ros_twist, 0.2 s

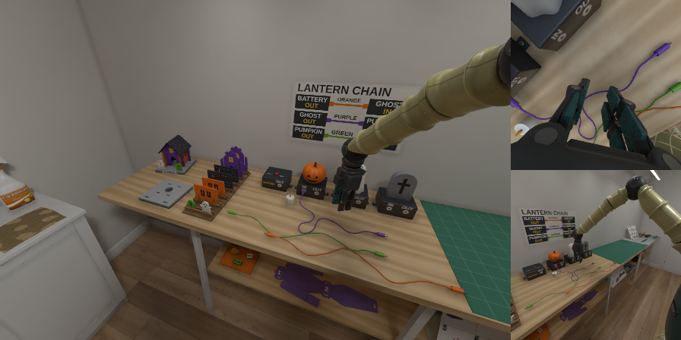R 833 -254 90, 0 0 -100, -95 -30 0, 33. Base. Camera 140 10 613, 86 10 -49, 12 -99 0

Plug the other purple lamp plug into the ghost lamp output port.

twist: {linear: {x: -0.125, y: -0.205, z: -0.021}, angular: {x: 0.02, y: -0.03, z: -1.37}}
gripper: {position: 0.033}
cmd_vel: {linear: {x: 0.000, y: 0.000}, angular: {z: 0.00}}
